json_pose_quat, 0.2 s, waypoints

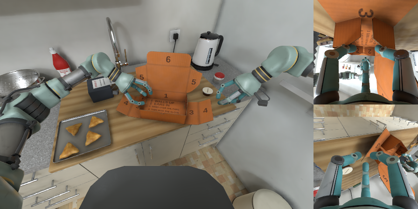R 504 -291 125, 6 53 -85, 11 84 53, 24, tips 0 -20 147, 17 10 146, -17 10 147. L 548 54 109, -12 -75 -65, 88 22 -42, 52, tips 0 34 147, 30 -17 147, -29 -17 147. Base. Head 0 47. Camera 106 -1 527, 68 0 -73, 0 -100 0
{"right": {"position": [0.504, -0.291, 0.125], "rotation": [0.015, 0.061, 0.959, 0.275], "gripper": 0.024, "thumb": [0.000, -0.020, 0.147], "index": [0.017, 0.010, 0.146], "middle": [-0.017, 0.010, 0.147]}, "left": {"position": [0.548, 0.054, 0.109], "rotation": [0.170, 0.494, 0.761, -0.384], "gripper": 0.052, "thumb": [0.000, 0.034, 0.147], "index": [0.030, -0.017, 0.147], "middle": [-0.029, -0.017, 0.147]}, "base": [0.000, 0.000, 0.000], "head": [-0.001, 0.819]}

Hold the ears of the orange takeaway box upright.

{"right": {"position": [0.504, -0.290, 0.126], "thumb": [0.000, -0.021, 0.146], "middle": [-0.017, 0.010, 0.146]}, "left": {"position": [0.547, 0.053, 0.106], "rotation": [0.171, 0.493, 0.760, -0.386], "gripper": 0.056, "thumb": [0.000, 0.036, 0.147], "index": [0.034, -0.017, 0.147]}, "head": [-0.003, 0.818]}
